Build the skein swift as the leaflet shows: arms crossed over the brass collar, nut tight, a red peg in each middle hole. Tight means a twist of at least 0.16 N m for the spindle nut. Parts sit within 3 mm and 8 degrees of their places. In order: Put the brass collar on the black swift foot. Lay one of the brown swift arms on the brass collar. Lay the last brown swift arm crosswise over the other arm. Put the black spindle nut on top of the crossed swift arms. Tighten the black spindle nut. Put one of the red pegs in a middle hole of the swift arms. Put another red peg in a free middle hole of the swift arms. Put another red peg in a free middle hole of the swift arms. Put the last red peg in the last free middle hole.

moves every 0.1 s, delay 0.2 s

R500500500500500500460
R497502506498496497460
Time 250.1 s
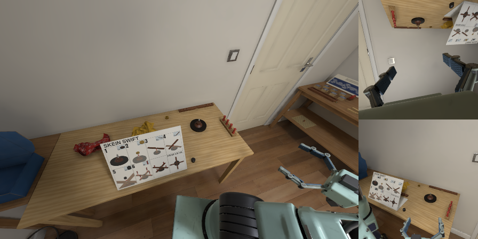C546 R617615312444517581421520442138e608532243

R491504514496491492460
R484509526493484485460
R479514534490477479460
R477518538489474475460
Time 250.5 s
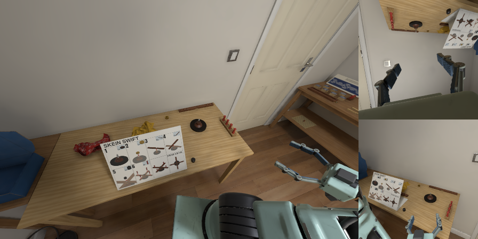C546 R615617316439525575429524434107e607531247

R477521539491473473471
R477523539493474471500
R478525540495474471500
R479524540497475471500
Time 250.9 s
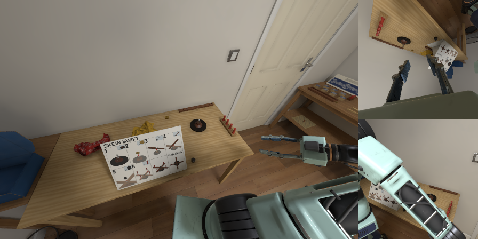C546 R605625332431559543472533410056e601525265

R481524541500475470500
R479524543503474470500
R476523547505474470500e472494531
R474521547507475472500
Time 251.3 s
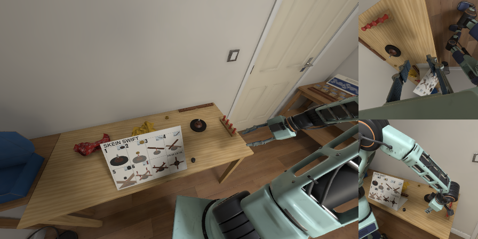C546 R595636350452586518523532408056e591520282

R470519548510474473500
R464517549512474474500
R458514548514474476500
R451512545516473479500
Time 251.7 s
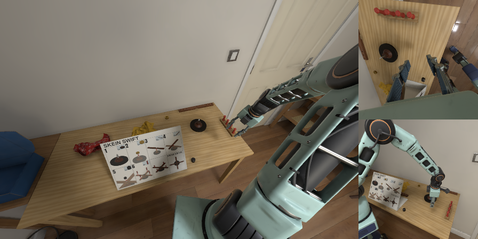C546 R583645371484597517568523430056e578519295

R446510540517474482500
R442507533517475485500
R441505526516477488500
R443503519515479490500
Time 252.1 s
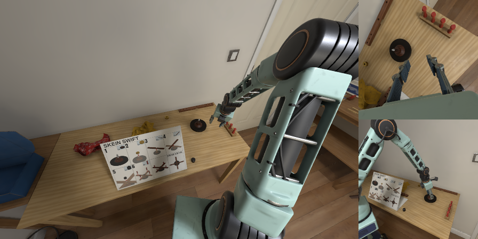C546 R560650390502593538594511468056e560518307

R445503513514481492500
R454501507511484495500
R467500503508489497500
R482500501504494498500
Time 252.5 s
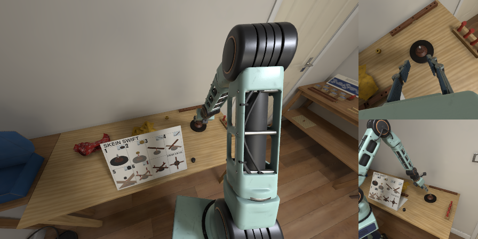C546 R535651397498582557600502500056e536519311

R493501500
R499501500
hold
hold
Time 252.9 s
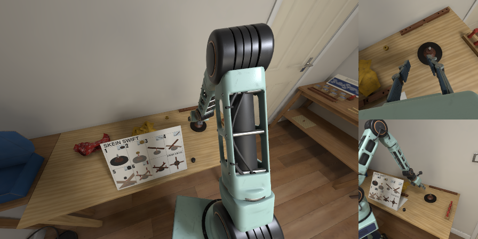C546 R528650398495579561600499508056e528520311

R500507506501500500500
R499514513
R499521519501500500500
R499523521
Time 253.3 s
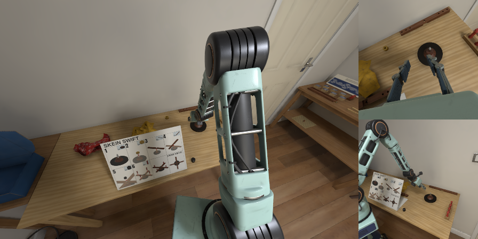C546 R528653400495579562600499508056e527521313

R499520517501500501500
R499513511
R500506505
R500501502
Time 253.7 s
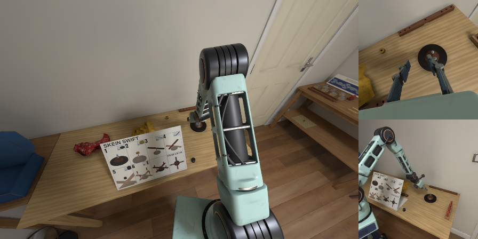C546 R527661407495578562600500508056e526530321

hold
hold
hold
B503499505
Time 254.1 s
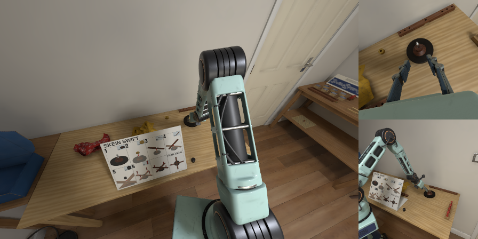C546 R527662408495578563600500508056e526532323

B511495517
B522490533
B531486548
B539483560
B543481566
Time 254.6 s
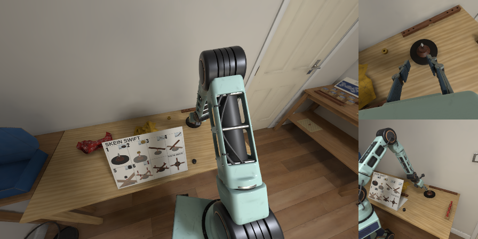C546 R527662408495578563600500508056e526531323

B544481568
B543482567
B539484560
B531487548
